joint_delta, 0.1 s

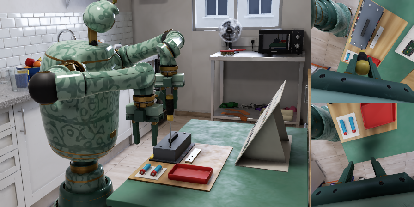R joints 117 73 -104 120 -119 108 -71, 417 -338 177, 0 1 -100, 99 -11 0, 50. L joints 120 -1 -97 86 -101 101 148, 434 -80 232, 1 -1 -100, 100 9 1, 29. Torso joints 278. Base. Camera 768 -1375 568, -28 93 -24, 96 28 -3

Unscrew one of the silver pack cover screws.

L510503491508513479221490 B500500500
